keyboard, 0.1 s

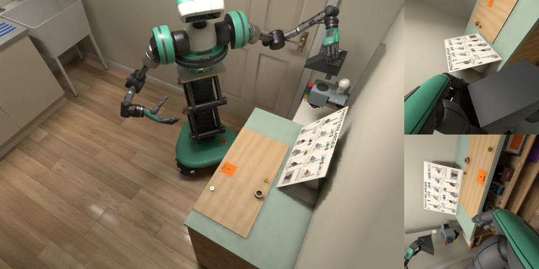R -191 961 866, 86 -16 48, 46 65 -60, 96, tips 15 -12 123, 21 106 124, 4 106 125, -13 107 122, -28 104 102. L 656 918 1174, 41 87 -27, 50 3 87, 74, tips 15 -4 127, 21 -96 127, 4 -92 125, -13 -92 122, -27 -95 107. Base. Camera 2064, -3 81 59, 100 4 0

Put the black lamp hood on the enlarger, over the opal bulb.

L> d3 s2 x15
